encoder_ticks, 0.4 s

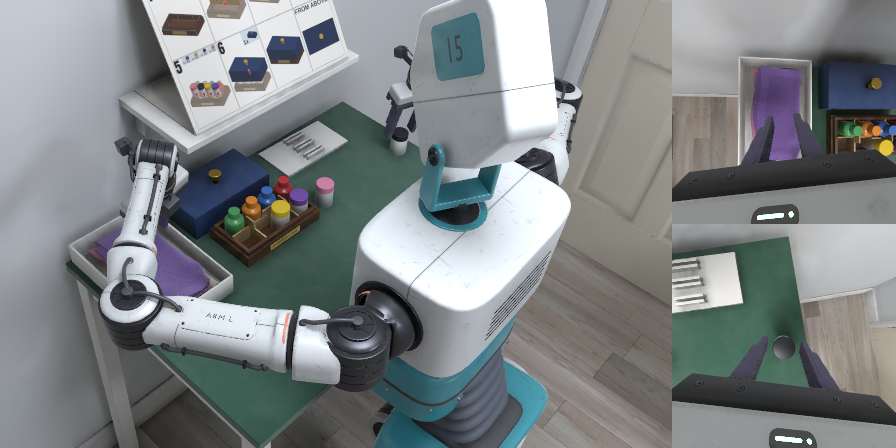R joints 63 75 -65 83 -104 74 -151, 501 -543 67, 24 -9 -97, -35 -93 0, 60. L joints 87 34 -83 85 78 -79 -122, 602 150 141, 30 -12 -95, 10 -98 15, 37. Torso joints 327. Base. Camera -263 754 1194, 41 -58 -70, -76 -64 8
2760,2901,1305,2997,866,2895,330,60,3036,2434,1108,3010,2931,1152,659,37,327,0,0,2048

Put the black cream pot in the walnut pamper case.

2760,2901,1305,2997,866,2895,330,48,3036,2434,1108,3010,2931,1152,659,37,327,0,0,2048
